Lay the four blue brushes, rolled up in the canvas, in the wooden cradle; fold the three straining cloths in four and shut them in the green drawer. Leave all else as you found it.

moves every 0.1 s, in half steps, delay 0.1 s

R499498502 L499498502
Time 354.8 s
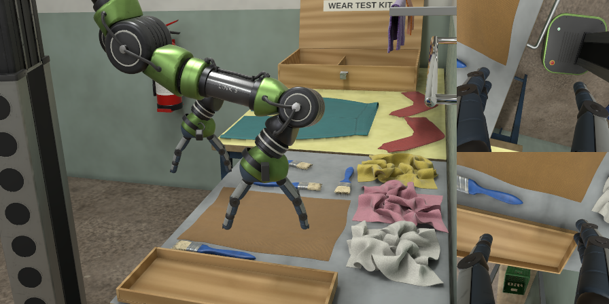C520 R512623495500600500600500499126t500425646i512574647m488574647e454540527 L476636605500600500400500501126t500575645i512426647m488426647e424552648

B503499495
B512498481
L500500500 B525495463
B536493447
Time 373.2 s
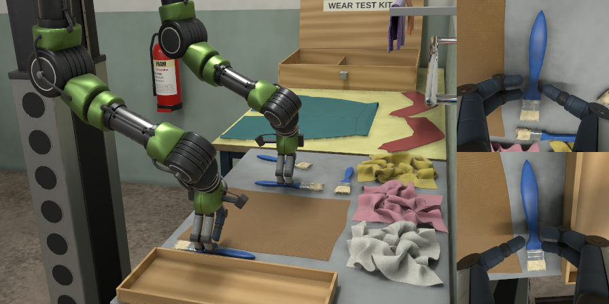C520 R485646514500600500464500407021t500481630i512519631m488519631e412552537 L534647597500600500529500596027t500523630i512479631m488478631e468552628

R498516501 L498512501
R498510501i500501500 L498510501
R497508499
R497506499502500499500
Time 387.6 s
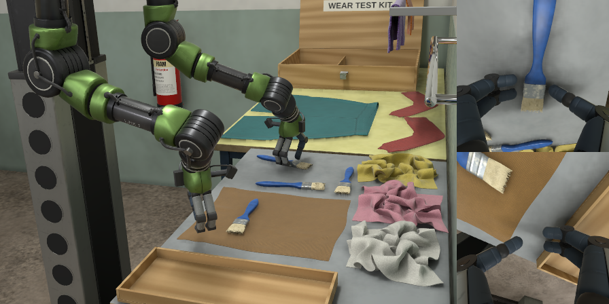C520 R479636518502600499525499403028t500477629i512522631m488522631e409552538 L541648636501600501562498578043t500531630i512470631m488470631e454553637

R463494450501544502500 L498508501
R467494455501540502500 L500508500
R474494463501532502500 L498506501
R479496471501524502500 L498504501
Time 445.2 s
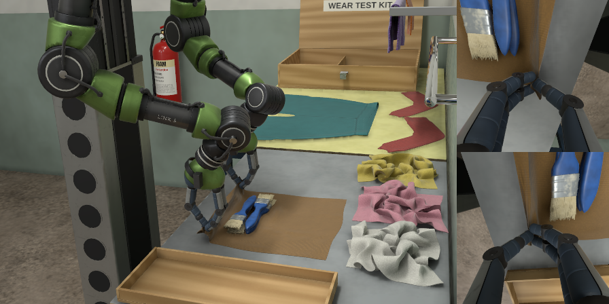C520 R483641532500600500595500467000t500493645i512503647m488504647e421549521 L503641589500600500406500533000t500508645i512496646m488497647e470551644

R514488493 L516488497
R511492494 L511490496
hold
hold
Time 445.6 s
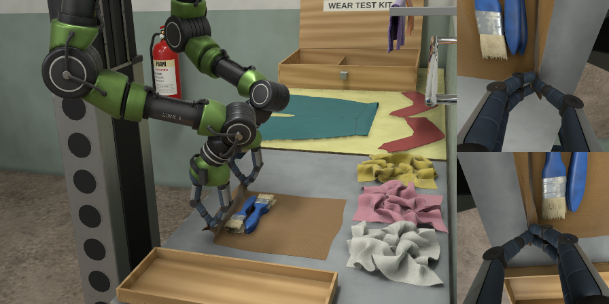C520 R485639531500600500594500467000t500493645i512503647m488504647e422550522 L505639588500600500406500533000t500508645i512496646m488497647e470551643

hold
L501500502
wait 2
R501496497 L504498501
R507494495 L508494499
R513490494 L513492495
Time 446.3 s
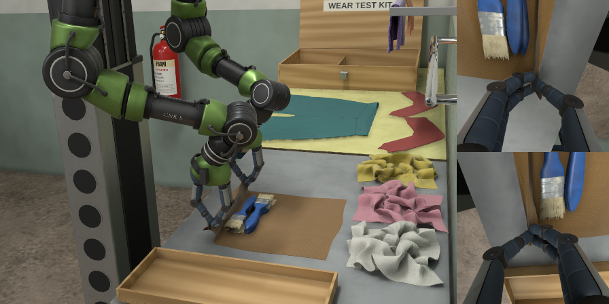C520 R486639531500600500594500467000t500493645i512503647m488504647e423550522 L506639588500600500406500533000t500508645i512496646m488497647e470551643

R518490492 L519490493
R520488491 L523490492
R524490490 L525490491
R523492488 L525492491
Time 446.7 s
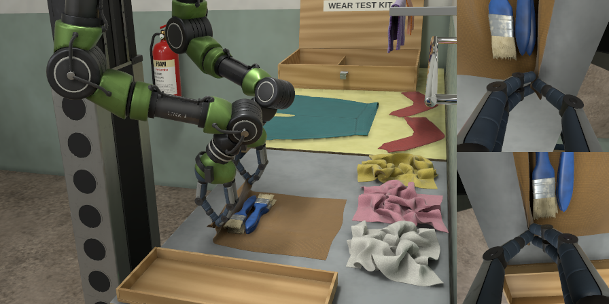C520 R489637530500600500595500467000t500493645i512503647m488504647e425550522 L509637587500600500406500533000t500508645i512496646m488497647e471551641

R523494488 L525494491
R524498490 L525498493
R526500489 L527500493
R526504489 L527502493
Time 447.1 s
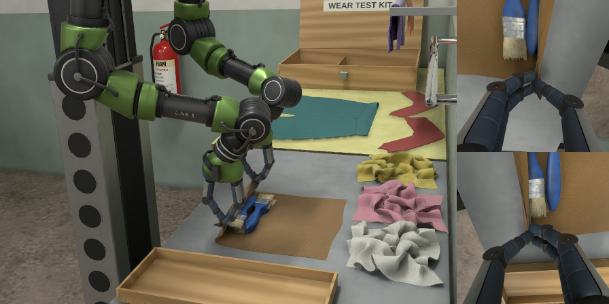C520 R493636528500600500594500467000t500493645i512503647m488504647e428551523 L513636585500600500406500533000t500508645i512496646m488497647e473552638

R526504489 L525504493
R522504490 L523504494
R518504492 L521504493500500500500
R515502495 L516504497
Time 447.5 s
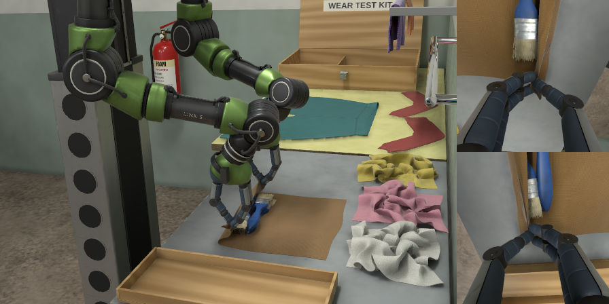C520 R497637527500600500594500467000t500493645i512503647m488504647e432552523 L517637584500600500406500533000t500508645i512496646m488497647e476552635

R511502496 L512502498
R505502496
hold
R499500498 L500500500
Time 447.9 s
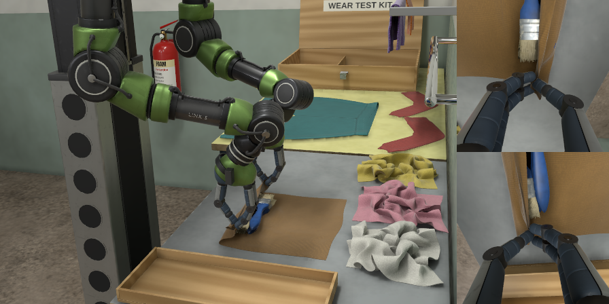C520 R499637526500600500594500467000t500493645i512503647m488504647e434552523 L519637583500600500406500533000t500508645i512496646m488497647e477553633

hold
hold
L499500503
R499500498 L501500502
R503502497 L503502501
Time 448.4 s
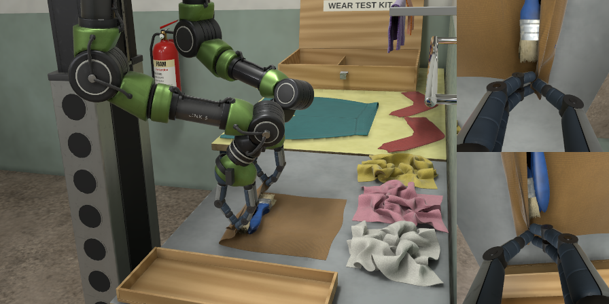C520 R499638526500600500594500467000t500493645i512503647m488504647e435552523 L519638583500600500406500533000t500508645i512496646m488497647e477553633

R507504495 L506504500
R511506494 L510506499
R513506494 L511508496
R514508493 L513508495
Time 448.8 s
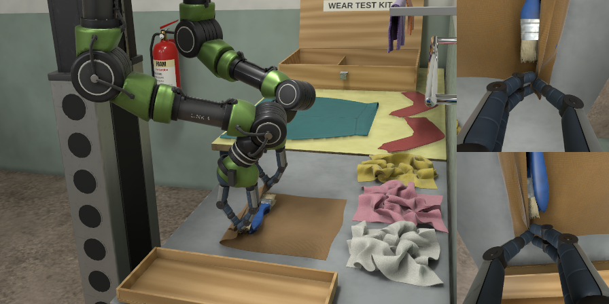C520 R500638526500600500595500467000t500493645i512503647m488504647e436552523 L521638582500600500406500533000t500508645i512496646m488497647e478553632

R513508494 L513508495
R513506494 L514506497
R511506494 L510506499
L508504499
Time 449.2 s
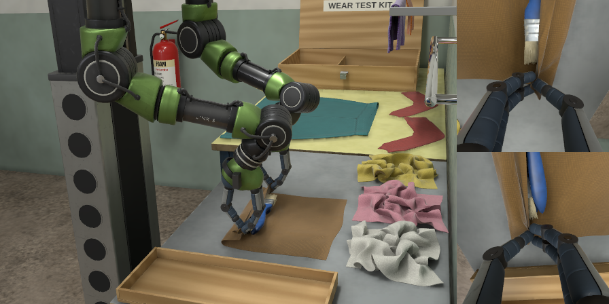C520 R503639525500600500594500467000t500493645i512503647m488504647e439553523 L523640582500600500406500533000t500508645i512496646m488497647e480553630

R504504499
hold
R499500498
hold
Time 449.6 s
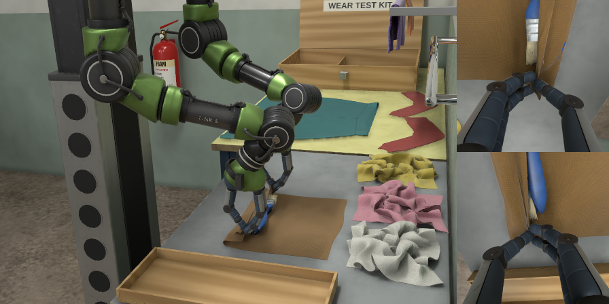C520 R504640524500600500594500467000t500493645i512503647m488504647e440553523 L524640581500600500406500533000t500508645i512496646m488497647e481553629

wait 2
R500500500 L501500502t500478488i500516491m500517491
Rt500515492i500490494m500490494 Lt500486492i500509494m500510494
R502500499t500500497i500504498m500503498 L503500501t500500497i500496498m500496498
R503500497t500490500i500511500m500512500 L504502499t500510500i500488500m500489499
R507502495t500487501i500515501m500514501 L508502497t500512501i500487501m500485501
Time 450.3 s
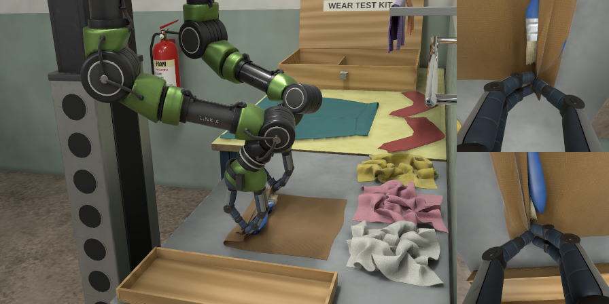C520 R504640524500600500594500467000t500492644i512505645m488506646e441553523 L524640581500600500406500533000t500508643i512493645m488495645e481553629

R509502497m500511501 L511502496t500511502i500489501m500487501
R513502495i500506500m500505500 L513502495t500505501i500495501m500493501
R517502494t500499500m500501500 L517502494t500501501m500498501
R519502493 L519502493
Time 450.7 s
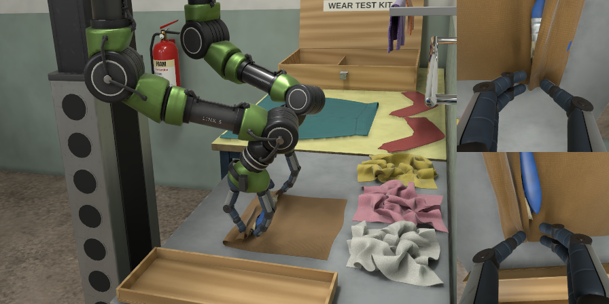C520 R506640523500600500595500467021t500480645i512518647m488518647e442553523 L526641581500600500406500533021t500520645i512482646m488482646e483553628

R521502493 L521502493
R523504492 L523504492
R523504492 L525504491
R525506491 L525506491
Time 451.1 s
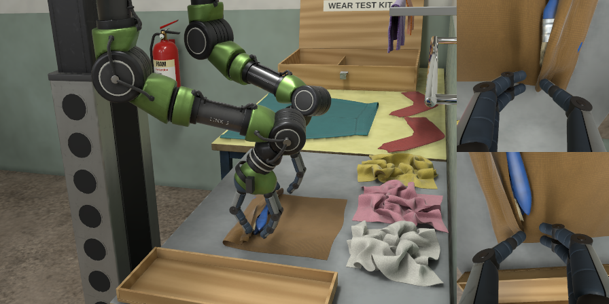C520 R510641522500600500594500467021t500480645i512518646m488518647e446553523 L530641579500600500406500533020t500519646i512481647m488482647e485553626

R526506491 L525506491
R525508491 L525508491
R525508491 L526508491
R525508491 L525508491
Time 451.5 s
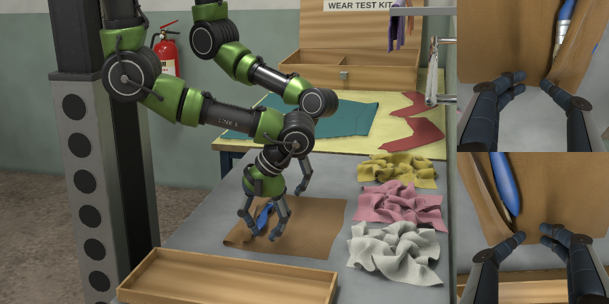C520 R514642521500600500595500467021t500480645i512518646m488518647e451553523 L534642578500600500406500533020t500519646i512481647m488482647e489553623

R525506491 L525506491
R525504491 L523504492
R521502493 L521500493
hold
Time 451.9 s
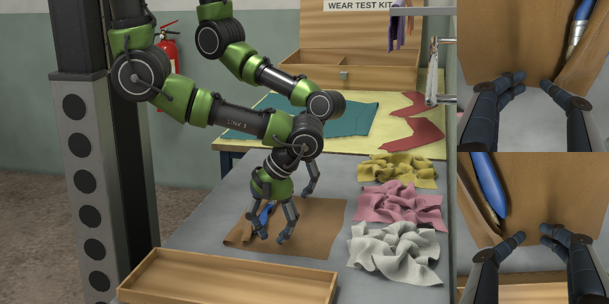C520 R518644519500600500594500467021t500480645i512518646m488518647e455553522 L538644577500600500406500533020t500519646i512481647m488482647e493552620

L506498498
R500498500
hold
hold
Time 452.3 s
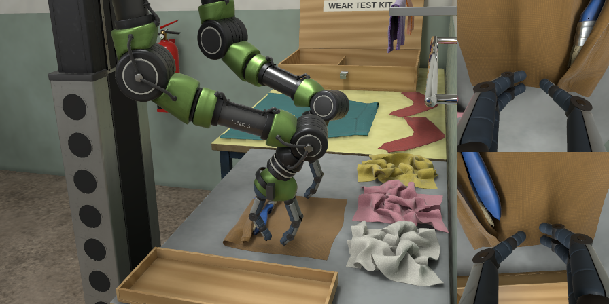C520 R519644519500600500594500467021t500480645i512518646m488518647e457553522 L539644576500600500406500533020t500519646i512481647m488482647e494552619

R497490503500510500500t500493500i500507500m500507500 L498492501500492500500t500507500i500494500m500493500
R495482504500518500500 L494482500500482500500
R491470505500532500500 L490470501500468500500
R487462506500540500500t500498500 L484462501500460500500
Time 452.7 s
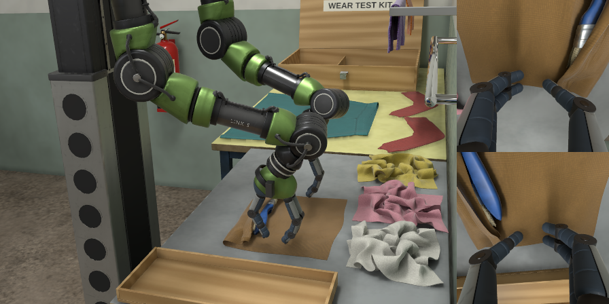C520 R519642519500600500593500462032t500475645i512524646m488524647e457553522 L539642576500600500404500528031t500525646i512477647m488476647e494552619

R485462512500548500500 L479464501500452500500
R482470515500550500500 L475470500500450500500
R479480520500550500500 L470480500500450500500
R478488522500550500500 L467488497498450501500
